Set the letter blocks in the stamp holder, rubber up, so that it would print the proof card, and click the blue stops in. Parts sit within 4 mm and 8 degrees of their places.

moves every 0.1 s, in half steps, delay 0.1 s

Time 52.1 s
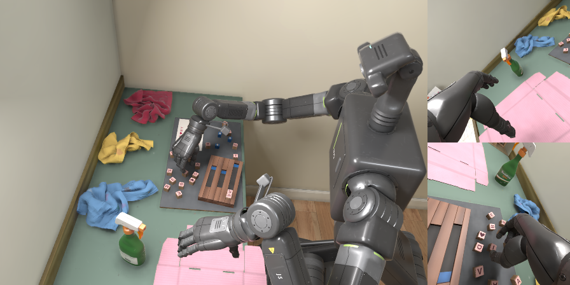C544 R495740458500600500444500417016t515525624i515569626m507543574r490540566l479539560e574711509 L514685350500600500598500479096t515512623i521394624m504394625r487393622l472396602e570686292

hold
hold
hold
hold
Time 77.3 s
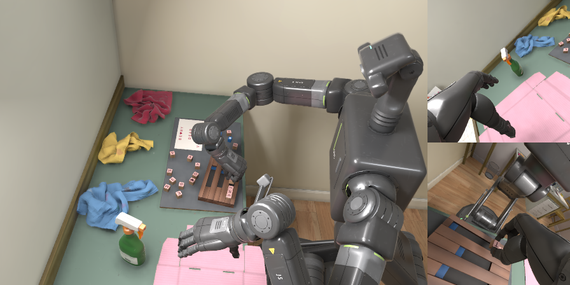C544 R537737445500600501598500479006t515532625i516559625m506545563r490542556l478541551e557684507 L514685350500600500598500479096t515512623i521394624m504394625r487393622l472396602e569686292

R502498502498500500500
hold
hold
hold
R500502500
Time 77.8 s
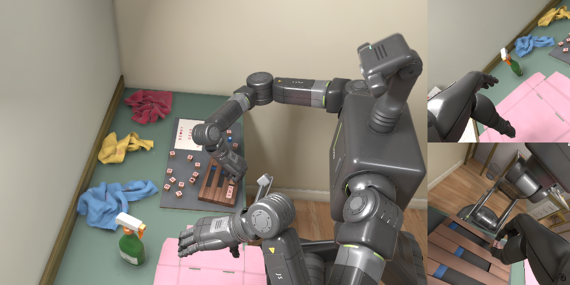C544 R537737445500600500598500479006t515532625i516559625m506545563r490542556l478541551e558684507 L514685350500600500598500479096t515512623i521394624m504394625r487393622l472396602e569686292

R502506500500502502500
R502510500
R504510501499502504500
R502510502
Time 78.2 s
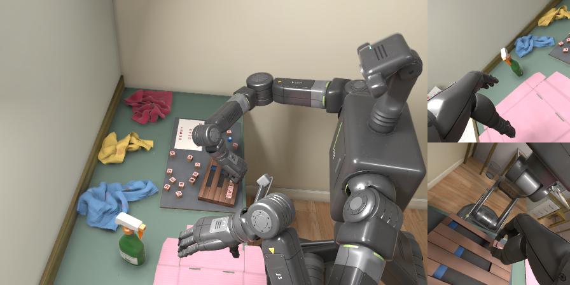C544 R537739445499600500598501478006t515532625i516559625m506545563r490542556l478541551e558685507 L514685350500600500598500479096t515512623i521394624m504394625r487393622l472396602e569686292

R502510502
R502510500
R502510498
R502510498
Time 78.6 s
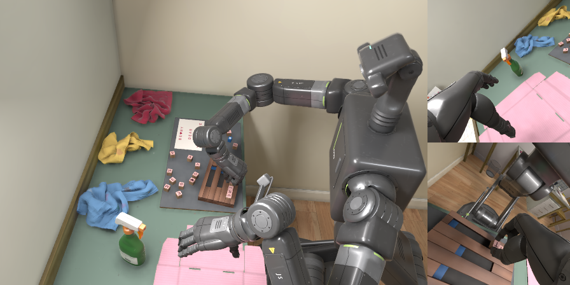C544 R537741445498600499598502478006t515532625i516559625m506545563r490542556l478541551e558687507 L514685350500600500598500479096t515512623i521394624m504394625r487393622l472396602e569686292

R502510498
hold
hold
hold
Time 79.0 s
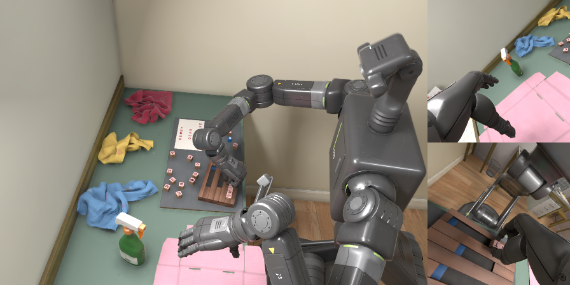C544 R537743444498600499598502478006t516532625i516559625m506545563r490542556l478541551e558687506 L514685350500600500598500479096t515512623i521394624m504394625r487393622l472396602e569686292

hold
Rt500506498i501494498
R500500502t499500500i500500501
Rt500499500i500501500
Rt500499500i500501500
Rt501498500i500502499
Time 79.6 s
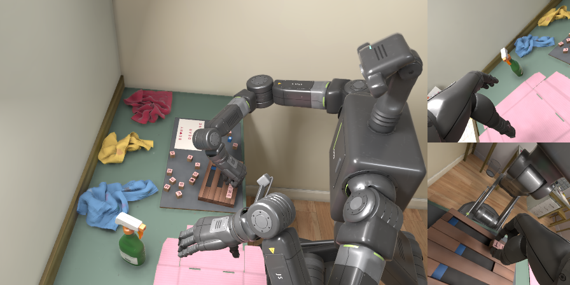C544 R537743444498600499598502478008t515530625i516561626m506545563r490542556l478541551e558687506 L514685350500600500598500479096t515512623i521394624m504394625r487393622l472396602e569686292

R502496500t500497500i499503500
R502486500t500495500i499507500m500499504r500500503l500500502
R502472502r500499504l500499503
R495462505500506500500t500498500i500503500m500499508r500497505l501498506
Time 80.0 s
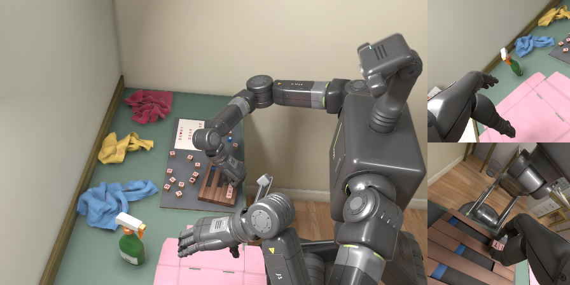C544 R537742444498600499598502478014t515526625i515566626m506544565r490542558l478541552e558687506 L514685350500600500598500479096t515512623i521394624m504394625r487393622l472396602e569686292

R481462509500516500500m500500505r500499505
R453474514500536498500m500501504r500500504l500500503
R426488520500556498500m500500502r500501503l500500502e499486504
R403496527500574500500m500500502r500500502l500500502
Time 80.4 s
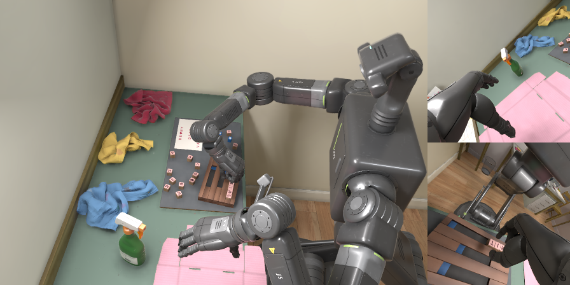C544 R531736446499600500593501464017t515525625i515568626m506544571r490540564l478540558e558684508 L515685350500600500598500479096t515512623i521394624m504394625r487393622l472396602e569686292

R395498528500582500500m500500502r500500502
R391498530500586500500m500500502
R389498529500588500500
R389498529500588500500e493492489
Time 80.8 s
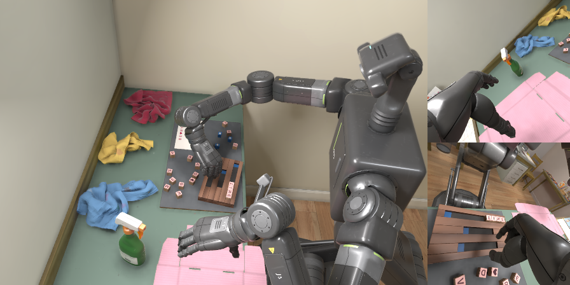C544 R511736451500600500563500422016t515525625i515568626m506544573r490540566l478539559e557683507 L514685350500600500598500479096t515512623i521394624m504394625r487393622l472396602e569686292

R389500529500586502500e490490485
R391506530500584502500e489492481
R397514528500580502500e489498475
R420520522500562502500
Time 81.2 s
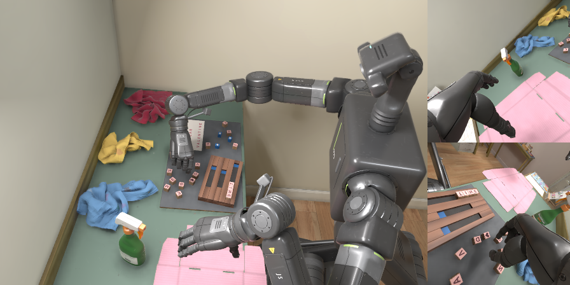C544 R491737456501600500513500401016t515525625i515568626m507544574r490540566l478539559e555682503 L514685350500600500598500479096t515512623i521394624m504394625r487393622l472396602e570686292

R445520515500542502500
R473514508500522502500
hold
hold
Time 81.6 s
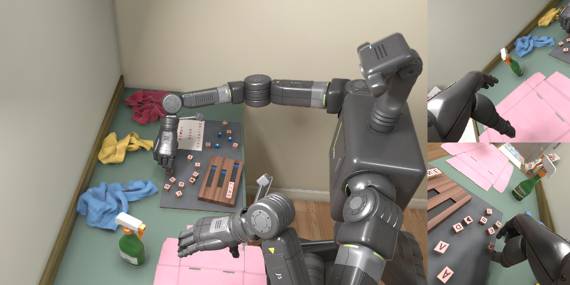C544 R481740458501600500487500401016t515525625i515568626m507544574r490540566l478539559e554683500 L514685350500600500598500479096t515512623i521394624m504394625r487393622l472396602e570686292

hold
R504508501
R504518501
R502526500
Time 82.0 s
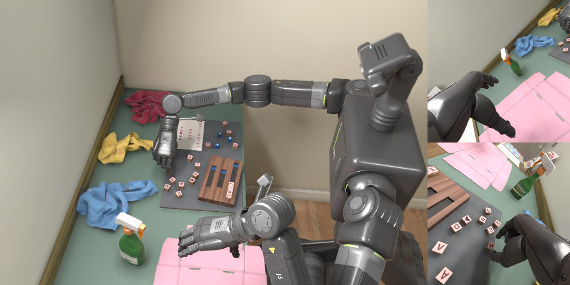C544 R481740458500600500487500401016t515525625i515568626m507544574r490540566l478539559e554683500 L515685350500600500598500479096t515512623i521394624m504394625r487393622l472396602e570686292

R502526500
R502522500
R502514502500500502500
R502506502
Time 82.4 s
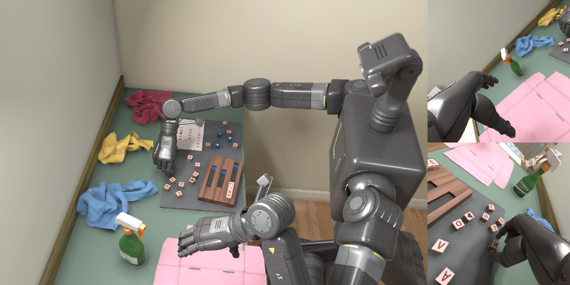C544 R481746458500600500487500401016t515525625i515568626m507544574r490540566l478540559e554686498 L514685350500600500598500479096t515512623i521394624m504394625r487393622l472396602e570686292

hold
hold
hold
Rt500504500i500496500
Rt500507500i500494500
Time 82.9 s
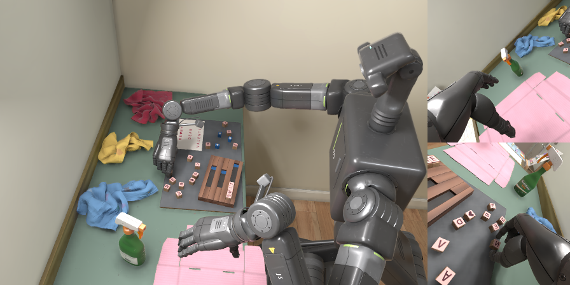C544 R481747458500600500487500401015t515526625i515567626m507544574r490540566l478539559e555686499 L514685350500600500598500479096t515512623i521394624m504394625r487393622l472396602e570686292

Ri500494500
Rt499506500i500494500
Rt500506500i501494500
Rt500503499i501496499
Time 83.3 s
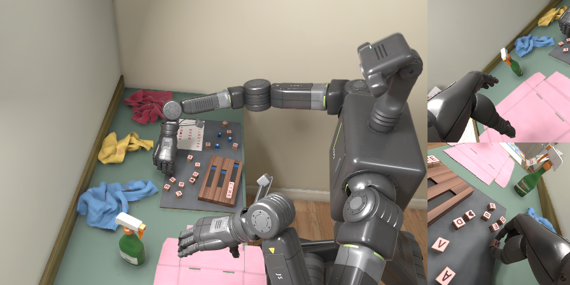C544 R481747458500600500487500401006t515532625i515561626m506544574r490540566l478540559e555686499 L514685350500600500598500479096t515512623i521394624m504394625r487393622l472396602e570686292

Rt501508497i501492497m500500499r500500499l501500499
Rt501512495i502488495m500500497r500500497l501500497
R502496500t502514495i502487495
R502482500m500500497r500500497l501500497
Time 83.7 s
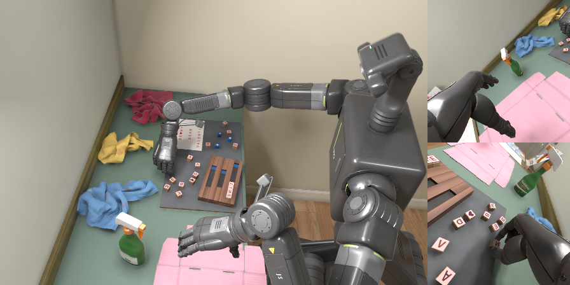C544 R481747458500600500487500401005t515533624i516560625m507544572r490540563l479540557e555686499 L514685350500600500598500479096t515512623i521394624m504394625r487393622l472396602e570686292

R504466499m500500497r500500497l500500498
R508446501500504500500t501513496m500500497l500500498
R516440500500512500500m500500497r500500497l500500498
R534452498500528500500e532482578
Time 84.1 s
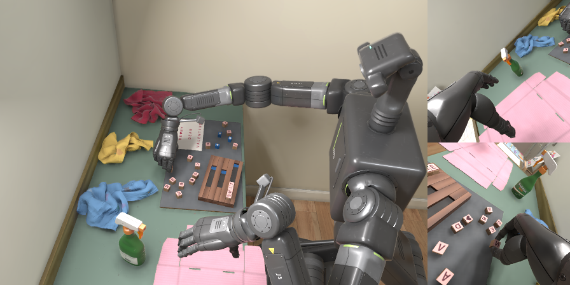C544 R482739458500600501484500401005t515533624i516560625m507544568r490540560l479540554e556683504 L514685350500600500598500479096t515512623i521394624m504394625r487393622l472396602e570686292

R554474495500544500500m500500497r500501497l500501498
R570490493498556500500
R577494490498562500500m500500497r500501498l500501498
R583498485498566498500
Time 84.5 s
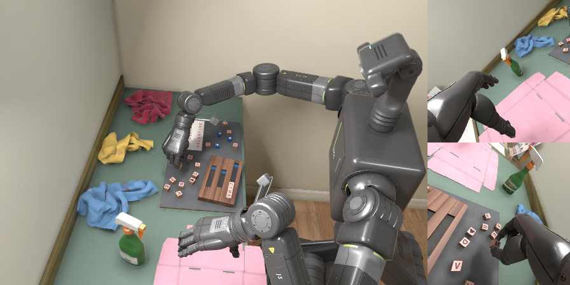C544 R493736457499600501454501411005t515533624i516560625m507544565r490541557l478541552e566681522 L515685350500600500598500479096t515512623i521394624m504394625r487393622l472396602e570686292

R585498483498566498500
R586498483498568498500m500501498r499501499l500501499e544496545
R585498485498568498500
R591500484500574498500
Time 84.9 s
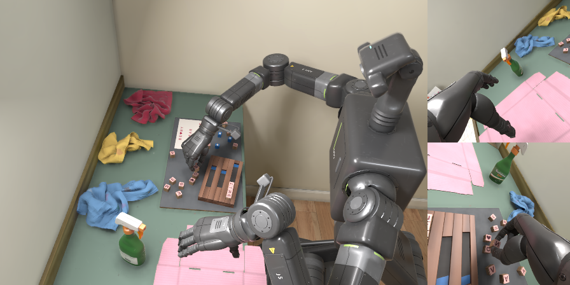C544 R508736454500600500421501439005t515533624i516560625m507545563r490542556l478542551e575680531 L514685350500600500598500479096t515512623i521394624m504394625r487393622l472396602e570686292

R597498485500580500500
R605498482500588500500
R607498482500592502500
R597502483500586502500
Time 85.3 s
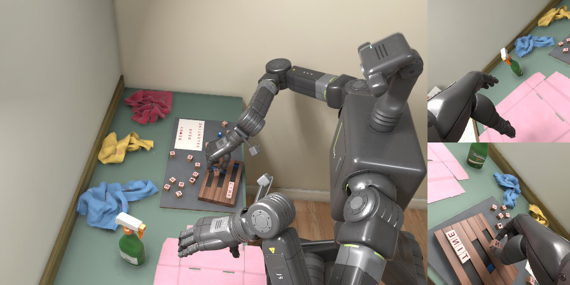C544 R527736451500600500401500488005t515533624i516560625m507545562r490542556l478542551e577687530 L515685350500600500598500479096t515512623i521394624m504394625r487393622l472396602e570686292

R575506488500566500500
R550508494500542498500
R524506499502520498500
hold
